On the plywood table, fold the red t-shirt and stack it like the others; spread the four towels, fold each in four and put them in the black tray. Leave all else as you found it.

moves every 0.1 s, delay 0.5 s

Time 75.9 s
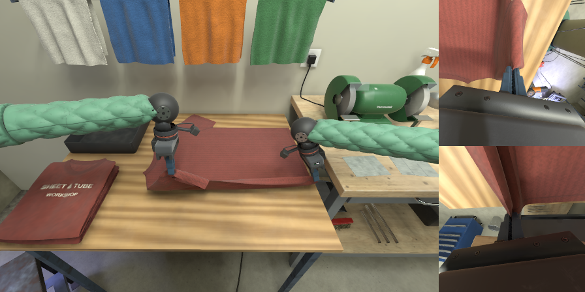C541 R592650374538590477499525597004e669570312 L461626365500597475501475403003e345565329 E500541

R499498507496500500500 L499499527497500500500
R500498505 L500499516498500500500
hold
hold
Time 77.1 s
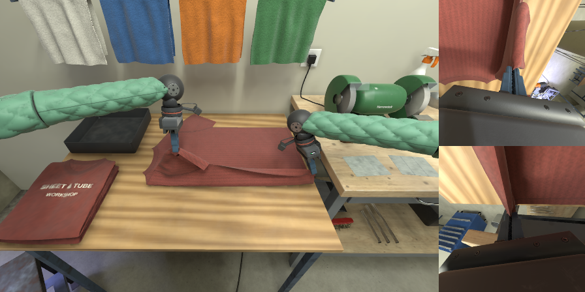C541 R592650380538588470499533594004e665569317 L461625384500594467501467406003e354565336 E500541

hold
hold
hold
hold
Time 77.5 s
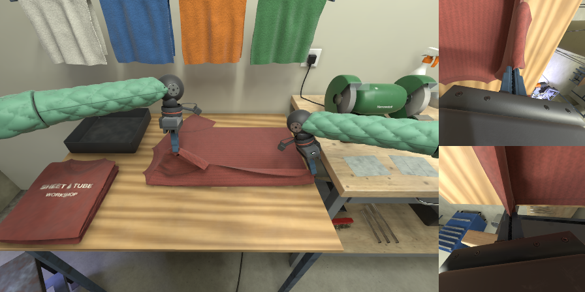C541 R592650380538588470499533594004e665569317 L461625384500594467501467406003e354565336 E500541

R499499503498500500500 L499501510498500500500
R499500506496500500500 L500503521496500500500e517504513
R499501508495499499500 L500506526495500500500e520504515
R500501507495500499500e487497516 L499508525496500499500e519506513
R499501506496500500500e487494515 L499509522496500499500e520509514
R499500506496500500500e487494515 L499510521496500500500e520509513
R499501505496500500500e486496515 L500512520496501500500
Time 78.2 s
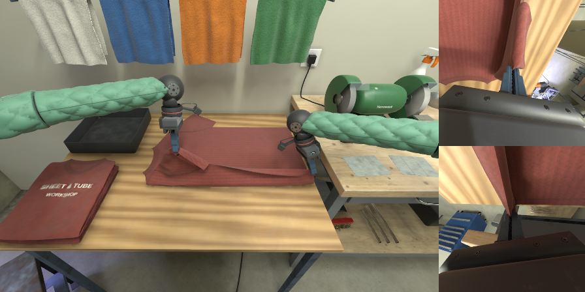C541 R592650381537587468499535594004e664570319 L461625387500594465501465406003e356566338 E500541

R499502505496500500500e485496516 L499515520496500500500
R499502505495500500500e484495517 L499518520496500500500
R500503505495500500500e485499515 L499520519496500500500
R499503505496500500500e484497516 L499520517496500500500
